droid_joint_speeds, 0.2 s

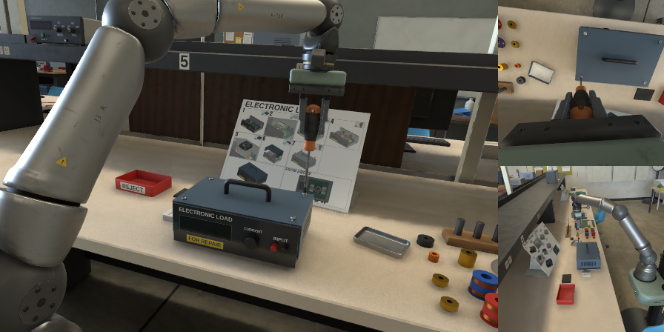R joints 6 30 -42 63 19 93 127, 521 -283 260, 0 0 -100, -17 98 0, 32. Torso joints 442. Base. Camera -194 -362 388, 91 28 -30, 31 -95 6

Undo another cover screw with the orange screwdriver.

[0.17, -0.05, 0.32, 0.01, -0.16, -0.06, -1.42, 0.80, 0.000, 0.000, 0.000, 0.00]
